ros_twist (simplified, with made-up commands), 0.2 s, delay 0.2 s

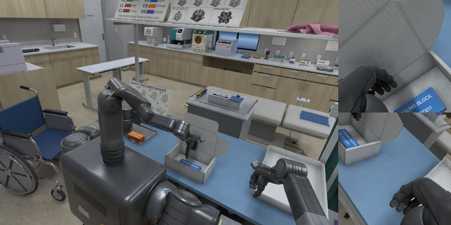R 408 -363 151, -15 12 -98, 90 42 -8, 34, tips 15 22 124, 21 71 125, 4 71 125, -12 72 122, -27 74 109. L 508 -13 117, 0 -1 -100, -100 -3 0, 68, tips 15 -5 125, 21 -88 125, 4 -88 125, -12 -89 122, -27 -90 109. Base. Camera -287 -373 788, 75 48 -45, 56 -83 4

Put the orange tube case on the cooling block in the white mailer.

right_twist: {linear: {x: -0.001, y: 0.006, z: 0.003}, angular: {x: 0.00, y: 0.00, z: 0.00}}
right_gripper: {position: 0.034}
right_thumb: {thumb_x: 0.000, thumb_y: 0.000, thumb_z: 0.000}
right_index: {index_x: 0.000, index_y: 0.000, index_z: 0.000}
right_middle: {middle_x: 0.000, middle_y: 0.000, middle_z: 0.000}
right_ring: {ring_x: 0.000, ring_y: 0.000, ring_z: 0.000}
right_little: {little_x: 0.000, little_y: 0.000, little_z: 0.000}
left_twist: {linear: {x: -0.026, y: 0.235, z: 0.010}, angular: {x: 0.00, y: 0.00, z: 0.00}}
left_gripper: {position: 0.068}
left_thumb: {thumb_x: 0.000, thumb_y: 0.000, thumb_z: 0.000}
left_index: {index_x: 0.000, index_y: 0.000, index_z: 0.000}
left_middle: {middle_x: 0.000, middle_y: 0.000, middle_z: 0.000}
left_ring: {ring_x: 0.000, ring_y: 0.000, ring_z: 0.000}
left_little: {little_x: 0.000, little_y: 0.000, little_z: 0.000}
cmd_vel: {linear: {x: 0.000, y: 0.000}, angular: {z: 0.00}}
